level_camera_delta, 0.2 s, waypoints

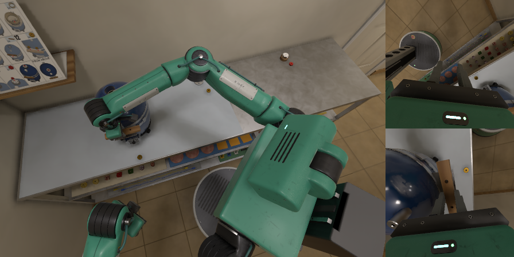R -311 707 308, -4 99 11, 28 12 -95, 23. L -204 688 -21, 0 100 0, -84 0 54, 35. Base. Camera 940, -1 91 41, 100 1 0

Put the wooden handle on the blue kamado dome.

R499505501499500500477 L500500500500501500500 B500500500
